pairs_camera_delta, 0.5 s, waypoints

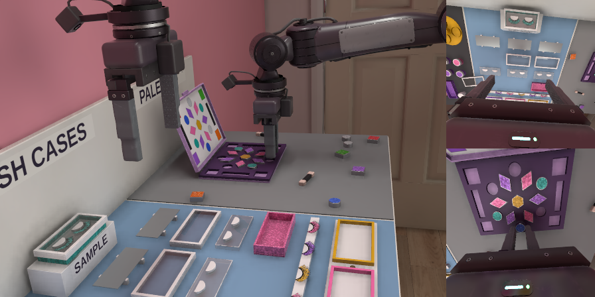R 104 2 1009, 7 94 34, 29 -35 89, 20. L -87 -19 596, 7 93 35, 29 -35 89, 110. Base. Camera 391, -7 -94 -35

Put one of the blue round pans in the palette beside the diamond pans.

R: position x=+1 y=+10 z=+4 rotation rx=+0.0 ry=-0.4 rz=-0.2 grip=+10 | L: position x=+0 y=+0 z=+0 rotation rx=-0.1 ry=+0.0 rz=+0.0 | base forward=+0 left=+0 turn_left=+0.0
